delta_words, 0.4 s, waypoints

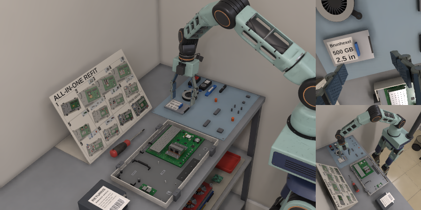R 77 999 1386, -8 99 -12, 83 0 -56, 85. Base. Camera 1077, -2 60 80, 100 3 0

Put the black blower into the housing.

R right 35 down 14 away 111 tipaway 7 tipright 4 B500500500
